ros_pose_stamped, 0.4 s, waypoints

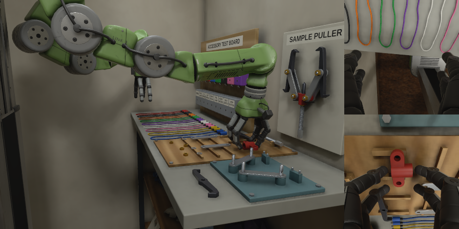R 612 -152 25, 0 21 -98, -100 5 1, 43, tips 19 -30 146, 18 29 146, -18 29 147, -18 -30 147. L 393 355 119, 0 0 -100, 0 -100 0, 126, tips 18 74 147, 18 -74 147, -18 -74 147, -18 74 147. Base. Camera 153 -828 259, 30 94 -18, 95 -31 -1
right_pose: {position: {x: 0.6124, y: -0.1516, z: 0.0248}, orientation: {x: -0.686, y: 0.720, z: 0.074, w: 0.071}}
right_gripper: {position: 0.0427}
right_thumb: {thumb_x: 0.0187, thumb_y: -0.0295, thumb_z: 0.1464}
right_index: {index_x: 0.0184, index_y: 0.0292, index_z: 0.1462}
right_middle: {middle_x: -0.0184, middle_y: 0.0291, middle_z: 0.1468}
right_ring: {ring_x: -0.0184, ring_y: -0.0296, ring_z: 0.1467}
left_pose: {position: {x: 0.3934, y: 0.3552, z: 0.1187}, orientation: {x: -1.000, y: 0.000, z: 0.001, w: 0.000}}
left_gripper: {position: 0.1261}
left_thumb: {thumb_x: 0.0184, thumb_y: 0.0740, thumb_z: 0.1466}
left_index: {index_x: 0.0184, index_y: -0.0741, index_z: 0.1465}
left_middle: {middle_x: -0.0184, middle_y: -0.0741, middle_z: 0.1465}
left_ring: {ring_x: -0.0184, ring_y: 0.0741, ring_z: 0.1465}
base: {forward: 0.0000, left: 0.0000, turn_left: 0.000}

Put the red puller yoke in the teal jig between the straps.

right_pose: {position: {x: 0.6123, y: -0.1515, z: 0.0243}, orientation: {x: -0.686, y: 0.720, z: 0.074, w: 0.072}}
right_gripper: {position: 0.0305}
right_thumb: {thumb_x: 0.0187, thumb_y: -0.0215, thumb_z: 0.1464}
right_index: {index_x: 0.0184, index_y: 0.0217, index_z: 0.1462}
right_middle: {middle_x: -0.0184, middle_y: 0.0201, middle_z: 0.1468}
right_ring: {ring_x: -0.0184, ring_y: -0.0211, ring_z: 0.1467}
left_pose: {position: {x: 0.3931, y: 0.3553, z: 0.1189}, orientation: {x: -1.000, y: 0.000, z: 0.001, w: 0.000}}
